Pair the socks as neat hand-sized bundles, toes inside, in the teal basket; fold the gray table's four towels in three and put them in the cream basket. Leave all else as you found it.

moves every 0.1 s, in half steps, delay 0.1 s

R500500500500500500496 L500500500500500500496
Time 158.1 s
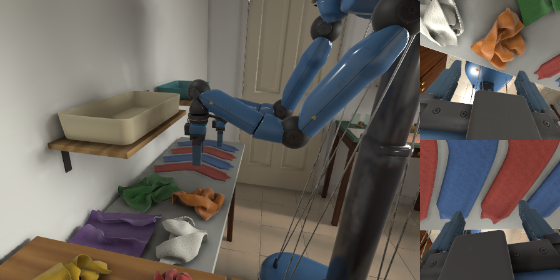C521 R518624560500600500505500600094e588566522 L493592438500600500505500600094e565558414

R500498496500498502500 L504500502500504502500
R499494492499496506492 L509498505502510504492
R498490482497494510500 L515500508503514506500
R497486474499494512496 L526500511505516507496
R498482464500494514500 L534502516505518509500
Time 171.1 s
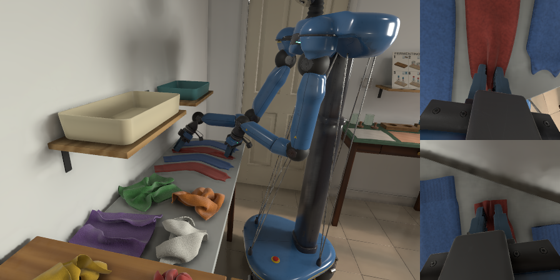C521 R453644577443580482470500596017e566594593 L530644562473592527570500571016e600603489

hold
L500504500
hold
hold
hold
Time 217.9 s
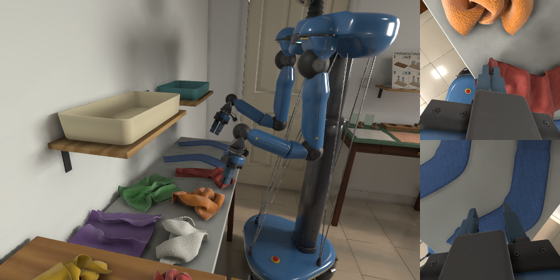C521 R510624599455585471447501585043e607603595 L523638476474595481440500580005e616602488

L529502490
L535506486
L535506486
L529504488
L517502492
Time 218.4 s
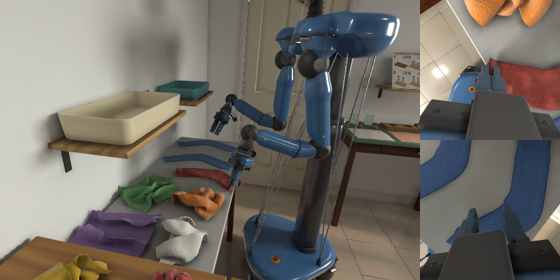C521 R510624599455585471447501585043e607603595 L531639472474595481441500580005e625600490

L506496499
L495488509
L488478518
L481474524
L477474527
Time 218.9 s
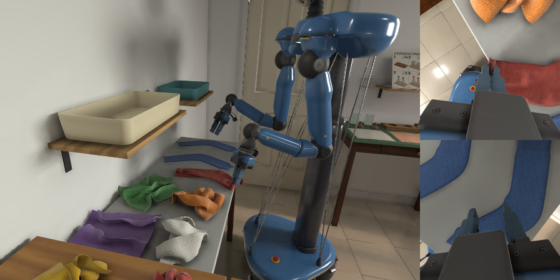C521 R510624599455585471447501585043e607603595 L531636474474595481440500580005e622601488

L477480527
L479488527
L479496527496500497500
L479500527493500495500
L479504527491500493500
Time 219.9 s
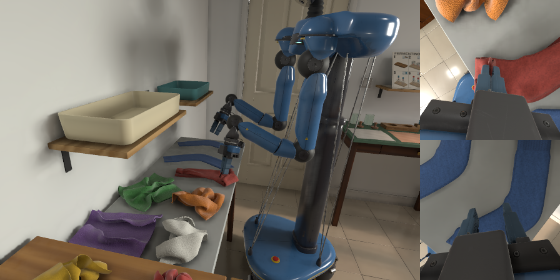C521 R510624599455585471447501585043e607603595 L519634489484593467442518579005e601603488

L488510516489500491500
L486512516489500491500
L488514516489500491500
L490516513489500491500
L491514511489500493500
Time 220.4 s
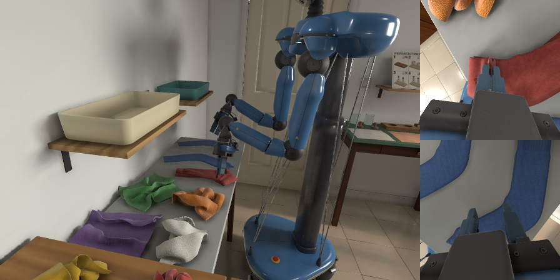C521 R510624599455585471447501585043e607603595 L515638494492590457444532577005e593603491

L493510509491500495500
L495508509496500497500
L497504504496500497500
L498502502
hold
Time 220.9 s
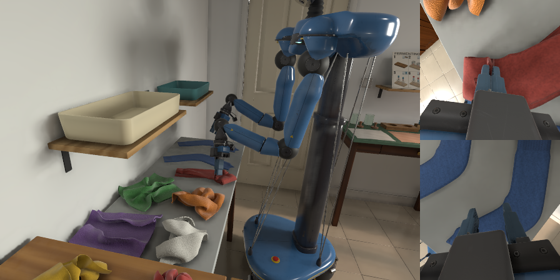C521 R510624599455585471447501585043e607603595 L514640495495588452445538575005e589603493

hold
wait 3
L502498498
hold
hold
hold
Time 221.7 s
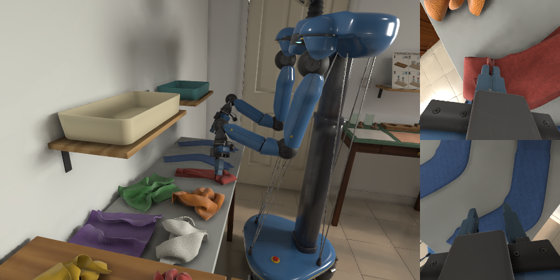C521 R510624599455585471447501585043e607603595 L514640495495588452445538575005e589603493

L500500500500500500510
L498500500500500500504
L498500502500500500511
L498500502
L498500502500500500509
L497500504
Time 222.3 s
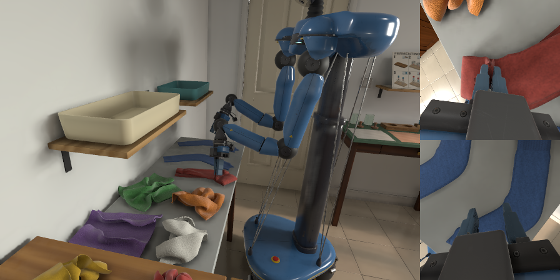C521 R510624599455585471447501585043e607603595 L514640496495588452445538575018e589603493

L495498507
L491498511
L488498516
L484498520
L485498522
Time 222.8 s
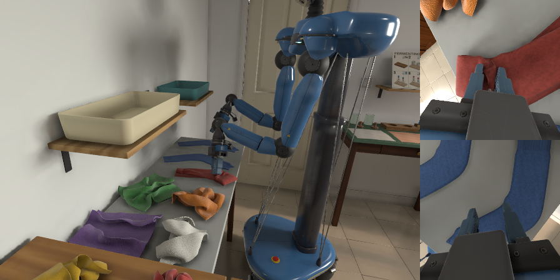C521 R510624599455585471447501585043e607603595 L510639500495588452445538575024e585602495

L486498520
L490496515500500500503
L495492509502500502500
L498484502507500505509
L502476498511500509500
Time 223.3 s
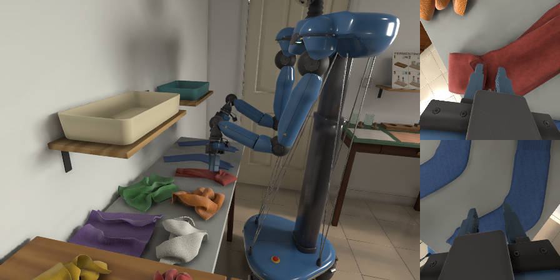C521 R510624600455585471447501585043e607603595 L508637503493589455444534576033e583601496

L504472498515500510508
L503472496518500512500
L507478491518500512504
L512484486516500512500
L519490478513500510504
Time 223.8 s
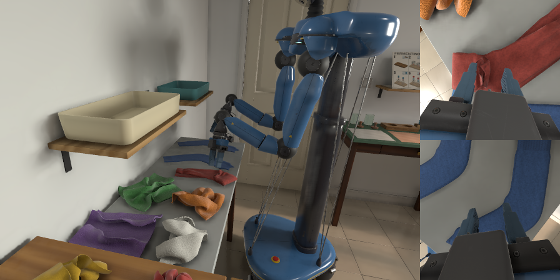C521 R510624599455585471447501585043e607603595 L510631501483593468442517579045e590603492

L526494469513500510500
L528494464513500510504
L528494464511500509500
L524496469509500507504
L517496478507500505500
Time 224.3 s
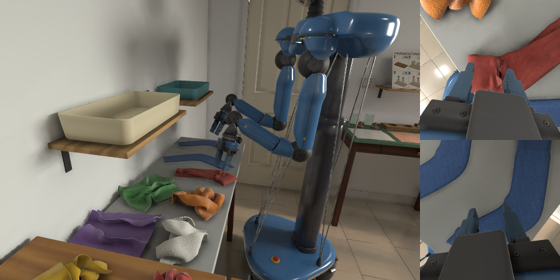C521 R510624599455585471447501585043e607603595 L517629492475595479441502581057e604603487

L510498487
hold
hold
hold
hold
L506502499504498502500
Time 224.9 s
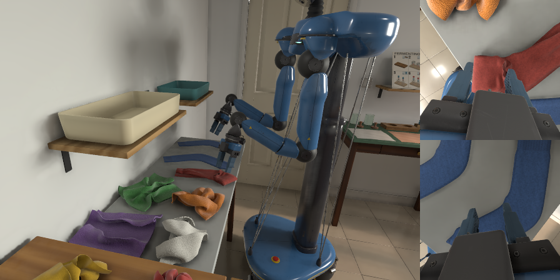C521 R510624599455585471447501585043e607603595 L519629490474595481441500581057e607603487

L512508499508496503500
L520516496508494503500
L525520493508494503497
L525522493508496503497
L522524495508498503500
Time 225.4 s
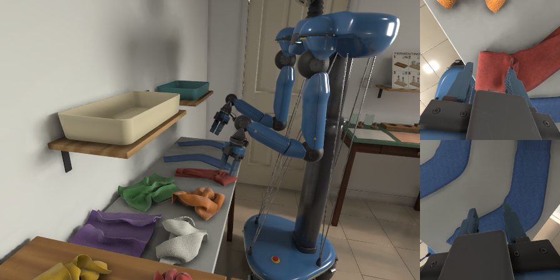C521 R510624599455585471447501585043e607603595 L525634489472595488437492578057e616602486

L514522496504498502497
L508520499502498502500
L502518500
L500520500
L500518500
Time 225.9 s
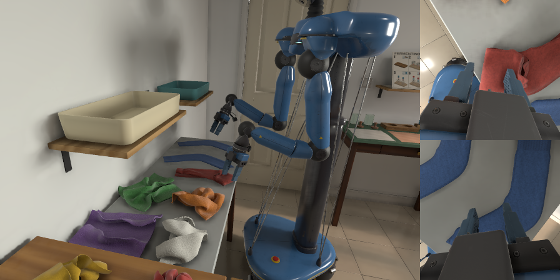C521 R510624599455585471447501585043e607603595 L526640488471595489437490577054e620601485

L500518502
L498516502
L498512500
L500510500
L500508500
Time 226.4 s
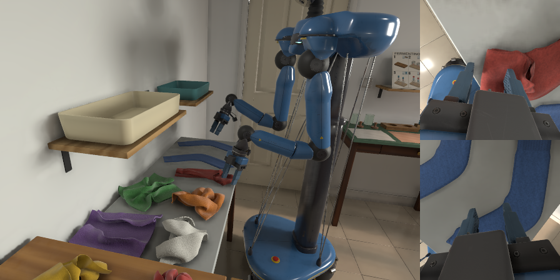C521 R510624599455585471447501585043e607603595 L526644489471595489437490577053e621601485

hold
hold
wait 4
L500502500500500498490
hold
hold
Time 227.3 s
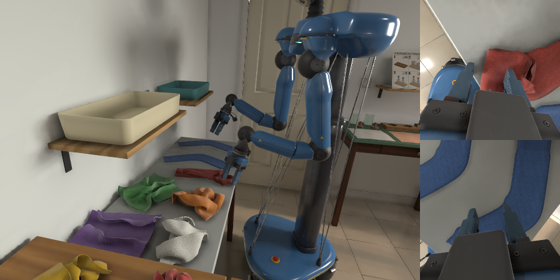C521 R510624599455585471447501585043e607603595 L526644489471595490437489577053e621601485

hold
hold
hold
L500502498498500500489
hold
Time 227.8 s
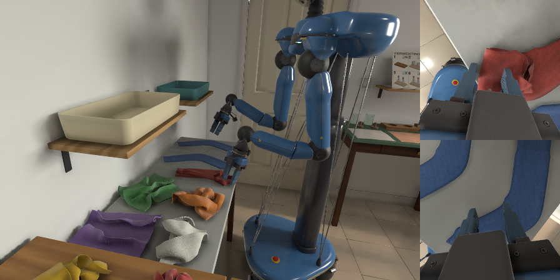C521 R510624600455585471447501585043e607603595 L525644489471595489437489577033e621601485

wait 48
L502504498500500498490
hold
hold
hold
L502504498498500500492
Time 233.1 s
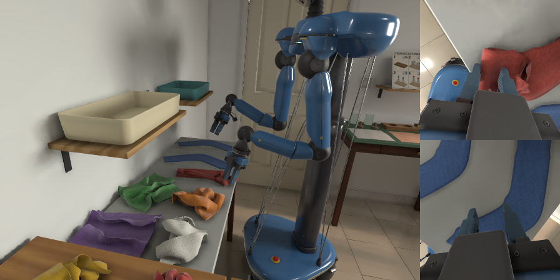C521 R510624600455585471447501585043e607603595 L526644489471595490437489577023e621601485

hold
L502504498500500498500
L502504500500500498490
hold
hold
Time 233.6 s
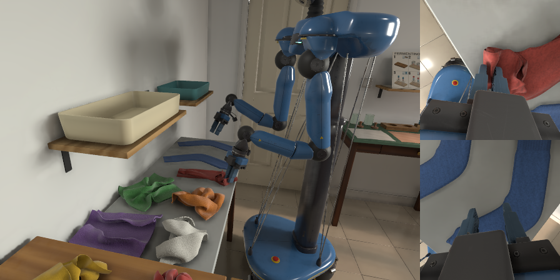C521 R510624600455585471447501585043e607603595 L526643489471595489437489577011e621601485

L502506498500500498495
L502506498500500498495
hold
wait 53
L500502498498500498500
L500496498
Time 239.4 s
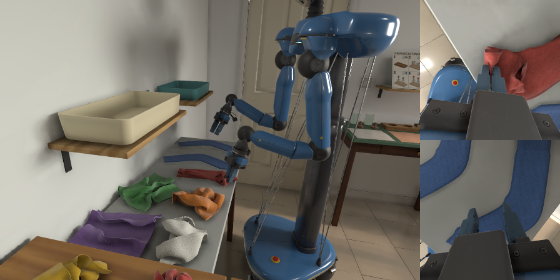C521 R510624600455585471447501585043e607603595 L525643489471595489437489577006e621601485

L500490500496498497500
L498482500495496495500
L494476503495496495500
L494474503493496495500
L494474503491496495500
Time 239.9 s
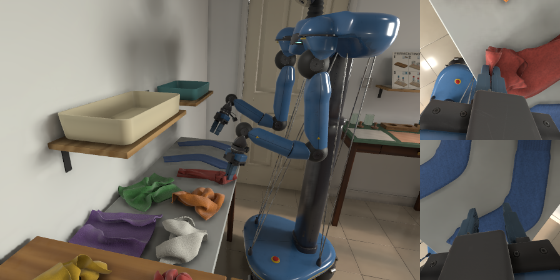C521 R510624599455585471447501585043e607603595 L525639489475596485435495575006e615602485

L492474503493494495500
L491474507498490498500
L487474512502486502500
L486474518507482505500
L483472522507478507500
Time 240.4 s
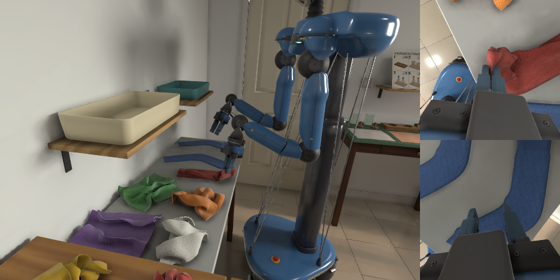C521 R510624599455585471447501585043e607603595 L522632491478596481428497569006e608603486

L481476522507476507500
L479480523507474507500
L476488521507476505500
L476496519504476502500
L474502517502474498500
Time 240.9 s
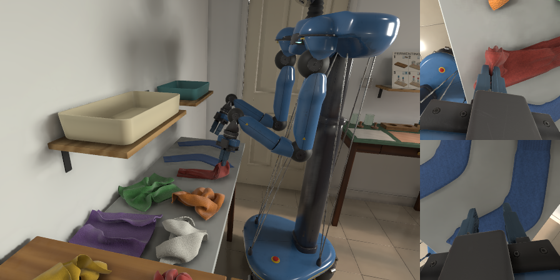C521 R510624599455585471447501585043e607603595 L516627497476595481414489550006e599603488

L472504516502474496500
L470506516502474496500
L470508516502474496500
L471508514502476496500
L475508509502480496500
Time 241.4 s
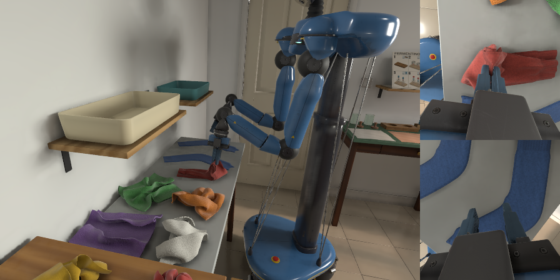C521 R510624599455585471447501585043e607603595 L508629502485596478404492527006e586602493

L479510507502482496500
L480510504500486496500
L480514502499488494500
L482516502501488494500
L482516502502488496500
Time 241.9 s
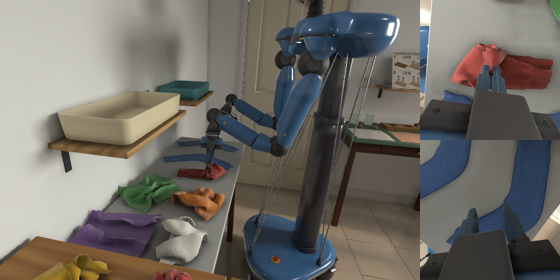C521 R510624599455585471447501585043e607603595 L502632503495597476401497511006e578600495

L484518502500490496500
L486516500500492498500
L490514499500494498500
L492510501500496498500
L494506501500496500500
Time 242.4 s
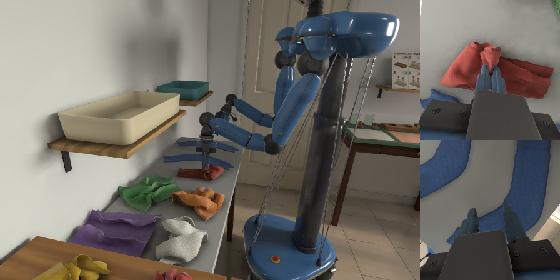C521 R510624599455585471447501585043e607603595 L498637503499597476400500504006e573599496

hold
hold
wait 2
L500502500
L500502500500500500511
L500502500
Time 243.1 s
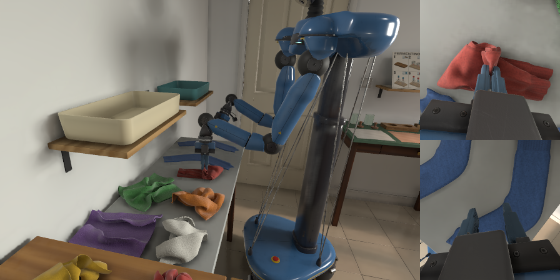C521 R510624599455585471447501585043e607603595 L498637504499597476400500503006e573599496

L498504500500500500520
hold
L498502498
L496500498
L492498499500500500504
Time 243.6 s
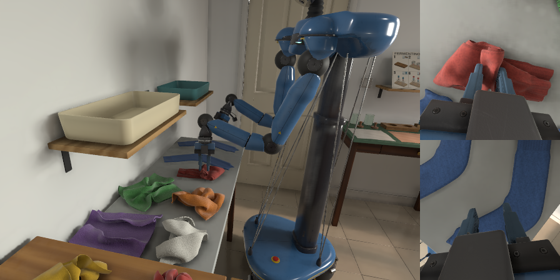C521 R510624599455585471447501585043e607603595 L497638503499597476400500503026e572599496

L488498501
L486496502500500500503
L488490499
L488484499498500500504
L488480501
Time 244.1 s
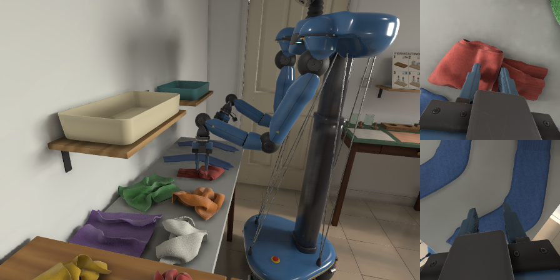C521 R510624599455585471447501585043e607603595 L494636503499597475400500503037e569597497

L488476501496500500503
L486480500
L484486502498500498500
L478494503
L474502503498502500504
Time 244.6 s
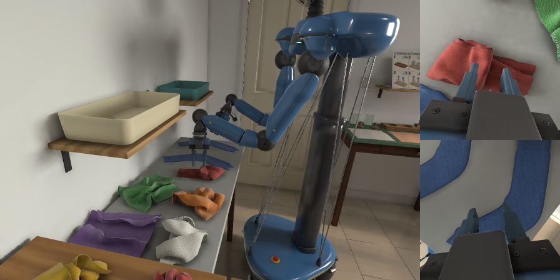C521 R510624599455585471447501585043e607603595 L490632504500596473400500503040e564595498

L468506502
L462508503
L460510505
L460512505500502500504
L464512504
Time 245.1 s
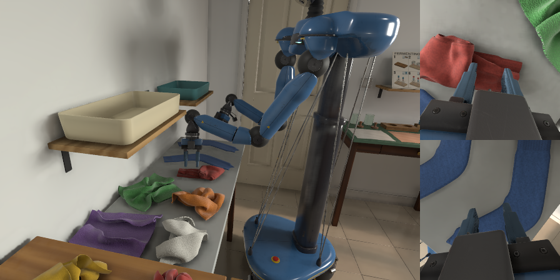C521 R510624599455585471447501585043e607603595 L479635505499596472400501504048e555590500

L468510504
L476508503
L486504502
L494500501
L498500500502500502503
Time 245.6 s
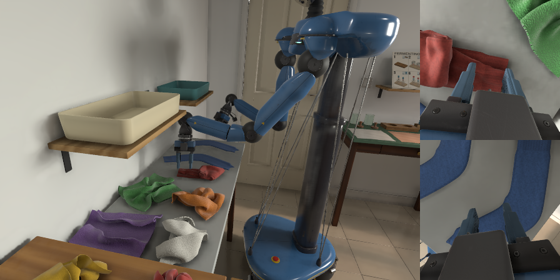C521 R510624599455585471447501585043e607603595 L473637506499596472400501505048e551587501

hold
L502500500500500500500
hold
L500500500500500500503
hold
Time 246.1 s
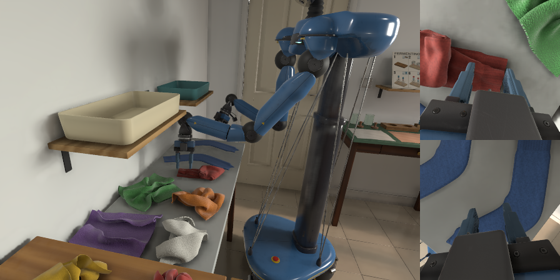C521 R510624599455585471447501585043e607603595 L473637505499596473400500505051e551587501

hold
L496502502500500500496
L493504507500500500493
L487506512
L484510514500500500490
L484512514
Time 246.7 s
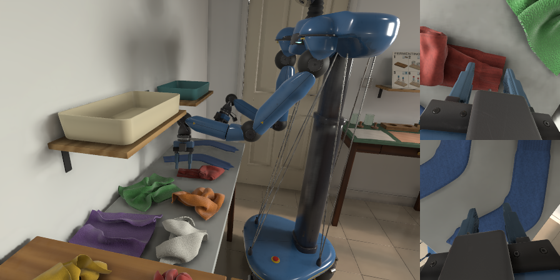C521 R510624599455585471447501585043e607603595 L471638507499596473400500504041e548585502

L487512512
L491510507
L496512502
L500512500
L500512500
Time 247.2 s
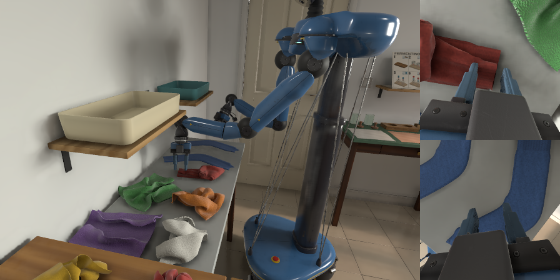C521 R510624599455585471447501585043e607603595 L468642509499596473400500504041e546583503

L500512500
L500510500
L500508500
hold
L500502500
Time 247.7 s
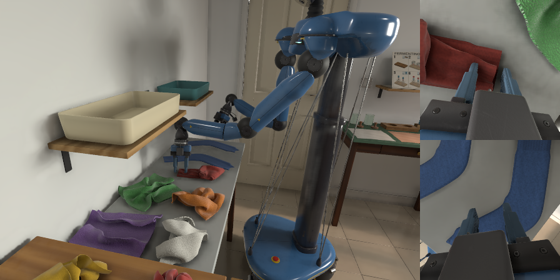C521 R510624599455585471447501585043e607603595 L468644509499596473400500504041e546583504

hold
hold
L500502500500500500479
hold
hold
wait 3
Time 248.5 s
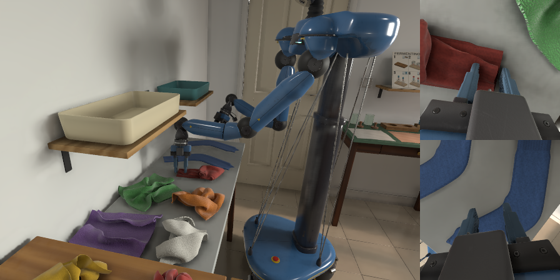C521 R510624599455585471447501585043e607603595 L468644510499596473400501505020e545583504

hold
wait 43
L500504498500500500490
L500504498500500500490
L500502500500500502490
hold
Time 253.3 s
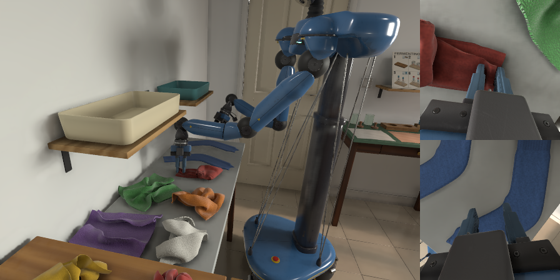C521 R510624600455585471447501585043e607603595 L468644510499596473400500505020e546583504

hold
L500504498500500500495
L500504498500500500495
L500502498500500500495
hold
L500504498500500500495
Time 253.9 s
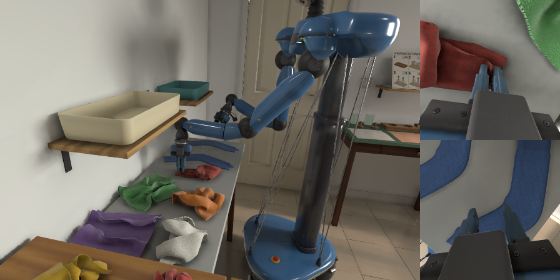C521 R510624600455585471447501585043e607603595 L468644510499596473400500505005e546583503

hold
hold
hold
L500504500500500500490
hold
hold
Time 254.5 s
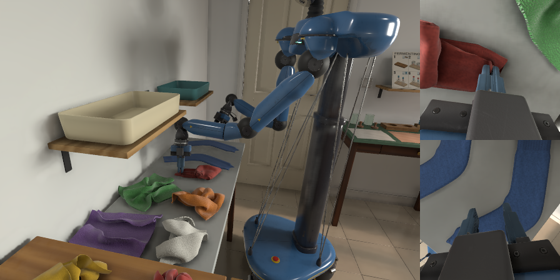C521 R510624599455585471447501585043e607603595 L468644510499596473400500505004e546583503

hold
hold
L500502498500500500511
hold
hold
L502502500
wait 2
L502500500498500500515
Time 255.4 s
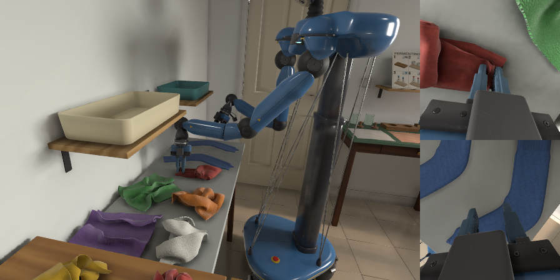C521 R510624599455585471447501585043e607603595 L468644510499596473400500505015e546583503

hold
L500498500500500500515
L500496500
L498494498500500498506
L496494498499500494500
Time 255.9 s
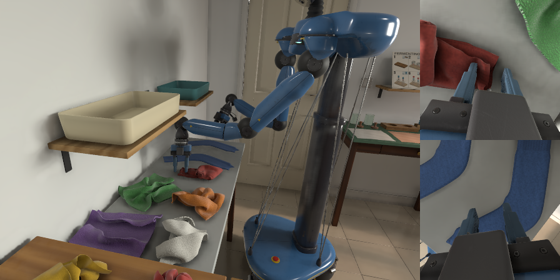C521 R510624599455585471447501585043e607603595 L468643509499596472400500505049e546583504

L492494501501500492505
L488496501501500490500
L490496499499500490500
L494498499499500494500
L498500500
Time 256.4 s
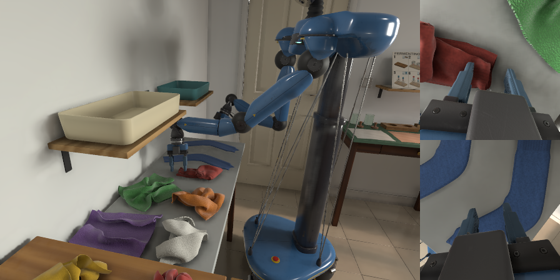C521 R510624599455585471447501585043e607603595 L466643509507596472400509505054e539577505

L500504500
L500508500500500500503
L500510500
L500508500
L500506500
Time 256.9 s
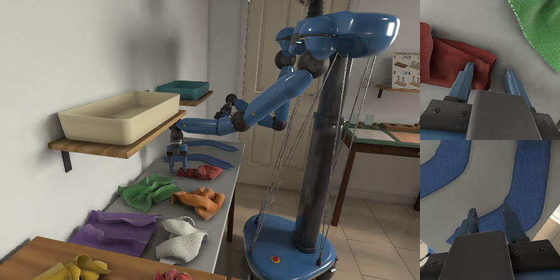C521 R510624599455585471447501585043e607603595 L466644509507596472400509505057e538576505

hold
hold
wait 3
L502506500500500498490
L504506500500500496481
L506506499499500494500
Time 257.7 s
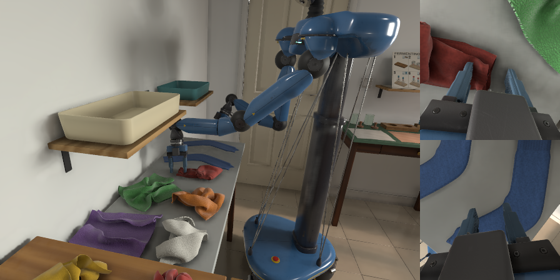C521 R510624599455585471447501585043e607603595 L466644509507596472400509504057e537576505

L510506499501500494471
L512506499501500492500
L512504499499500492480
L512504499499500490500
L510502499499500490490
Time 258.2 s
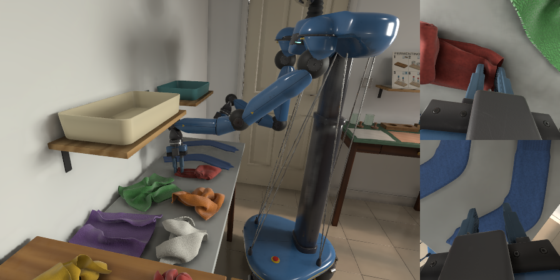C521 R510624600455585471447501585043e607603595 L467644509513595472401515504019e535574505

L510504499499500490490
L506502499501500490495
L506502499501500492495
L506504499499500494495
L506504499
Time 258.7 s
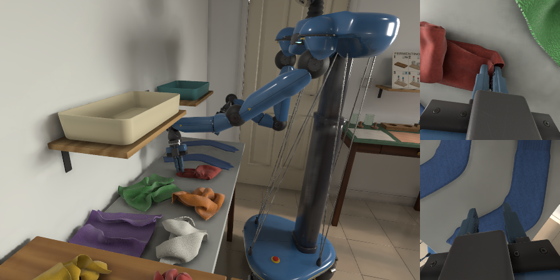C521 R510624599455585471447501585043e607603595 L468644509519594472402521504010e532569506

L508504499
hold
hold
hold
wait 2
L500502500501500508500
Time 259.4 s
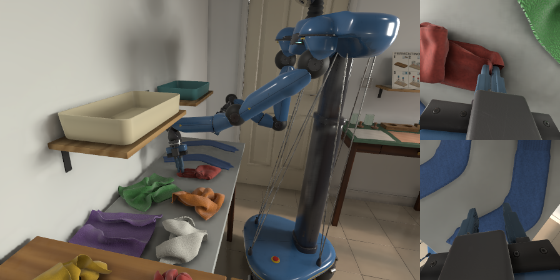C521 R510624599455585471447501585043e607603595 L469644509520594472403523504005e532569506

L500500500504500516500
L502494500505500524500
L504488500505500528500
L508484501505500528500
L508482501503500528490
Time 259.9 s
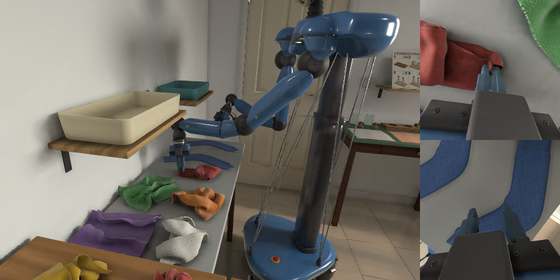C521 R510624599455585471447501585043e607603595 L470642509500597476400501505005e547585502

L508482499503500528500
L510482499505500526500
L512480499505500524500
L514476498505502522500
L516476498505502522500
